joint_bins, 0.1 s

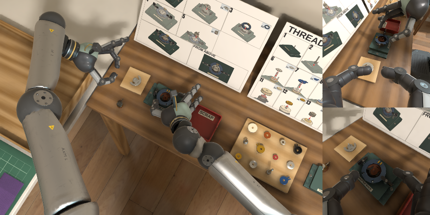R joints 41 -6 -72 78 -10 -56 141, 563 284 68, 60 48 -64, 64 -77 2, 64, tips 0 -42 145, 23 101 131, 0 39 147, -23 101 131. L joints 83 52 -114 34 -75 77 82, 566 460 125, 17 -81 -57, -98 -19 -1, 15, tips 0 17 129, 23 -103 129, 0 -15 130, -23 -102 129. Torso joints 745. Camera 158 120 1271, 29 14 -95, 40 -91 -1

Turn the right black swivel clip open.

127 129 126 128 131 128 127 129 128 128 128 128 128 128 128 128 128 128 128 128 128 128 128 128 128 128 128 30 128 128 128 128 128 128 128 128 128 128 128 128 128
